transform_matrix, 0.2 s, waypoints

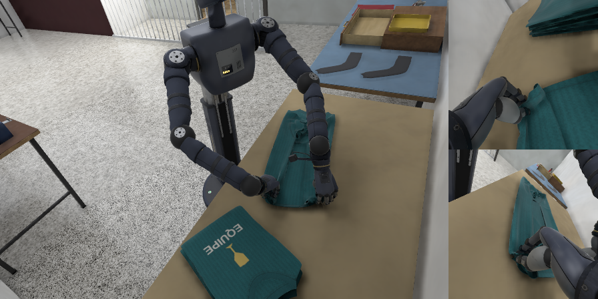R 541 -145 24, -4 8 -100, -43 90 9, 0, tips 15 37 125, 22 51 126, 5 53 126, -13 48 122, -28 49 109. L 691 -1 23, -4 2 -100, -89 45 4, 3, tips 14 -34 125, 21 -53 126, 1 -53 127, -13 -48 122, -28 -49 109. Base. Camera 1162 -550 942, -69 29 -66, 50 86 -15
right matrix: -0.903 -0.427 -0.039 0.541 -0.429 0.900 0.076 -0.145 0.003 0.086 -0.996 0.024; gripper: 0.000; thumb: 0.015 0.037 0.125; index: 0.022 0.051 0.126; middle: 0.005 0.053 0.126; ring: -0.013 0.048 0.122; little: -0.028 0.049 0.109
left matrix: -0.452 -0.891 -0.040 0.691 -0.892 0.451 0.018 -0.001 0.002 0.044 -0.999 0.023; gripper: 0.003; thumb: 0.014 -0.034 0.125; index: 0.021 -0.053 0.126; middle: 0.001 -0.053 0.127; ring: -0.013 -0.048 0.122; little: -0.028 -0.049 0.109
base: 0.000 0.000 0.000

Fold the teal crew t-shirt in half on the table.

right matrix: -0.904 -0.427 -0.039 0.533 -0.429 0.900 0.076 -0.135 0.003 0.086 -0.996 0.054; thumb: 0.021 0.084 0.098; index: 0.019 0.026 0.113; middle: 0.005 0.039 0.118; ring: -0.013 0.047 0.122; little: -0.028 0.050 0.109
left matrix: -0.453 -0.890 -0.047 0.683 -0.892 0.452 0.018 0.008 0.005 0.050 -0.999 0.053; gripper: 0.000; thumb: 0.022 -0.081 0.099; index: 0.018 -0.025 0.112; middle: 0.005 -0.037 0.118; ring: -0.012 -0.048 0.122; little: -0.028 -0.050 0.109
